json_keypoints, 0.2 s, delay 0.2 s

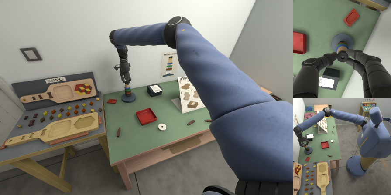R 998 -114 195, 0 0 -100, 96 29 0, 24, tips 0 -24 176, 15 22 178, -15 23 178. Base. Head -17 39. Camera 140 -29 701, 74 -23 -63, -30 -95 0
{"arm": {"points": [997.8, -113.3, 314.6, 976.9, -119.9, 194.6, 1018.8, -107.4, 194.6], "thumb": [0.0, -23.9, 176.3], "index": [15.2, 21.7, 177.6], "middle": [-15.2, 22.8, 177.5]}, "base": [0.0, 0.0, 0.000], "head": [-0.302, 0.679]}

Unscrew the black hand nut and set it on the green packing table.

{"arm": {"points": [999.7, -114.2, 313.1, 993.6, -127.5, 193.1, 1005.8, -101.0, 193.1], "thumb": [0.0, -15.6, 173.7], "index": [15.2, 17.3, 176.2], "middle": [-15.2, 18.3, 175.9]}, "head": [-0.301, 0.678]}
